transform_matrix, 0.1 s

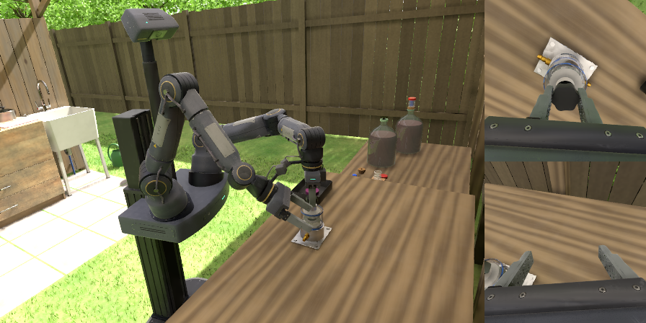R 594 -236 1045, 80 16 -57, 19 -98 0, 100. L 574 -51 995, 0 0 -100, -23 97 0, 36. Base. Camera 753 -1051 1560, -36 85 -37, 93 36 -8
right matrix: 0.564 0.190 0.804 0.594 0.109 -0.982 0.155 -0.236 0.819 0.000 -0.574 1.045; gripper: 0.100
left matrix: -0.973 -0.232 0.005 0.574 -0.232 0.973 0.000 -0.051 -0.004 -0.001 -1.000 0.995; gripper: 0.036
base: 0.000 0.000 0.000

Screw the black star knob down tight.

right matrix: 0.564 0.190 0.804 0.593 0.109 -0.982 0.155 -0.237 0.819 0.000 -0.574 1.045
left matrix: -0.968 0.252 -0.005 0.572 0.252 0.968 0.002 -0.052 0.005 0.001 -1.000 0.995; gripper: 0.026
